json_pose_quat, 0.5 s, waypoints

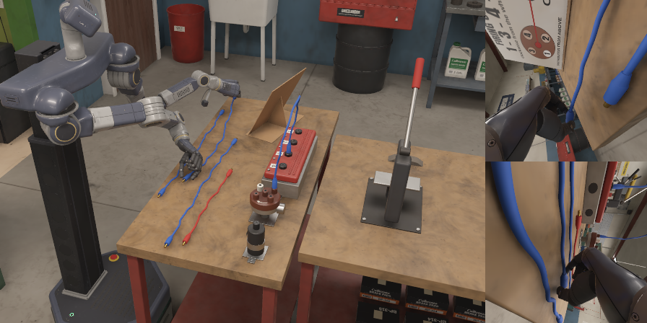R 368 102 11, 0 -80 -60, 100 0 0, 16, tips 14 25 124, 15 68 125, 6 44 74, -10 40 66, -22 39 59. L 354 750 52, -1 80 -60, -100 -1 0, 4, tips 17 -33 124, 16 -59 125, 6 -46 63, -10 -43 56, -22 -42 50. Base. Camera 1040 -1425 1137, -24 81 -54, 96 29 1
{"right": {"position": [0.368, 0.102, 0.011], "rotation": [0.316, 0.632, 0.633, -0.315], "gripper": 0.016, "thumb": [0.014, 0.025, 0.124], "index": [0.015, 0.068, 0.125], "middle": [0.006, 0.044, 0.074], "ring": [-0.010, 0.040, 0.066], "little": [-0.022, 0.039, 0.059]}, "left": {"position": [0.354, 0.750, 0.052], "rotation": [0.313, -0.635, 0.631, 0.316], "gripper": 0.004, "thumb": [0.017, -0.033, 0.124], "index": [0.016, -0.059, 0.125], "middle": [0.006, -0.046, 0.063], "ring": [-0.010, -0.043, 0.056], "little": [-0.022, -0.042, 0.050]}, "base": [0.000, 0.000, 0.000]}

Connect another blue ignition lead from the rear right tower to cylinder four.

{"right": {"position": [0.368, 0.102, 0.013], "gripper": 0.004, "thumb": [0.015, 0.034, 0.124], "index": [0.015, 0.061, 0.125], "ring": [-0.010, 0.040, 0.065], "little": [-0.021, 0.039, 0.059]}, "left": {"position": [0.354, 0.749, 0.053], "gripper": 0.000, "thumb": [0.018, -0.047, 0.119], "index": [0.019, -0.045, 0.120], "middle": [0.006, -0.045, 0.063], "little": [-0.021, -0.042, 0.051]}}
